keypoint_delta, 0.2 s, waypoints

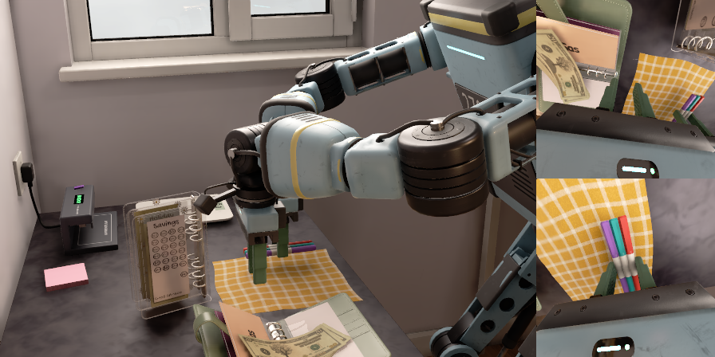R 12 519 1106, 0 100 1, -22 -1 98, 33. L -28 465 899, -1 100 1, -22 -1 98, 28. Base. Camera 561, -1 32 95, 100 2 0

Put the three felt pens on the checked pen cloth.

R502513473496500503499500494 B500500500
